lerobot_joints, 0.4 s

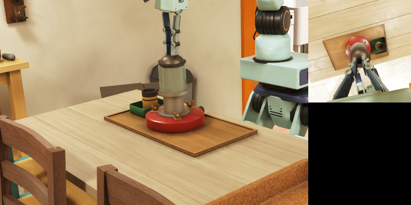R joints -19 21 -22 87 4 74 -1, 527 6 262, -1 -7 -100, -1 -100 7, 16. Torso joints 349. Base. Camera 1494 1187 547, -57 -77 -29, -79 61 -7
{"j1.pos": -19.2, "j2.pos": 20.9, "j3.pos": -21.5, "j4.pos": 87.2, "j5.pos": 3.8, "j6.pos": 73.5, "j7.pos": -1.3, "grip.pos": 12, "t1.pos": 349.4, "forward.pos": 0.0, "left.pos": 0.0, "turn_left.pos": 0.0}

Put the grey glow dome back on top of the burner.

{"j1.pos": -18.5, "j2.pos": 20.7, "j3.pos": -21.3, "j4.pos": 87.9, "j5.pos": 4.9, "j6.pos": 72.6, "j7.pos": -2.2, "grip.pos": 0, "t1.pos": 349.4, "forward.pos": -0.2, "left.pos": 0.1, "turn_left.pos": 0.0}
